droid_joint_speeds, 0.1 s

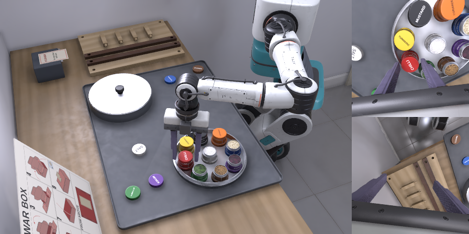R joints 125 17 -107 67 -57 98 -133, 514 -107 253, 0 0 -100, 0 100 0, 128. L joints 79 107 -79 103 87 -90 93, 276 614 55, -1 12 -99, -99 -12 0, 58. Torso joints 268. Base. Camera 100 1378 983, 19 -69 -69, -97 -25 -1

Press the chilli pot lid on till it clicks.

[0.00, 0.00, 0.00, 0.00, 0.00, 0.00, 0.00, 0.00, 0.06, -0.03, 0.09, -0.33, 0.35, -0.14, -0.28, 0.55, 0.000, 0.000, 0.000, 0.00]
